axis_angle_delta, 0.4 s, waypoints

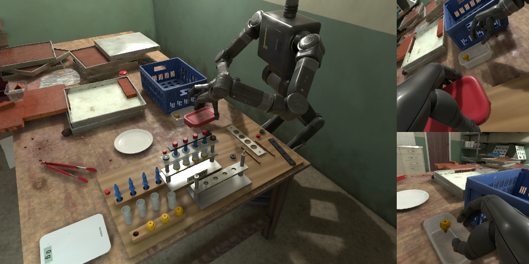R 498 -59 113, 59 30 -75, 71 -64 30, 29, tips 15 25 124, 24 69 125, 6 69 125, -10 40 66, -21 39 59. L 507 212 218, -8 -3 -100, -37 93 0, 94, tips 13 7 124, 21 -102 125, 4 -101 126, -13 -101 122, -27 -98 106. Base. Camera 885 1133 886, -26 -74 -62, -94 33 1

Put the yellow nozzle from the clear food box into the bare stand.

right position: 2.5 0.5 0.0; rotation: -0.79 0.22 0.57 18.1; gripper: 3.3; thumb: 0.0 -0.3 0.0; index: 0.0 0.2 0.0; middle: 0.0 0.2 0.0; ring: 0.0 0.0 0.0; little: 0.0 0.0 0.1
left position: 0.0 0.0 0.0; gripper: 7.9; thumb: 0.2 -4.7 0.0; index: -0.1 2.7 0.3; middle: 0.0 1.3 0.1; ring: 0.1 0.9 0.1
base: 0.0 0.0 0.0
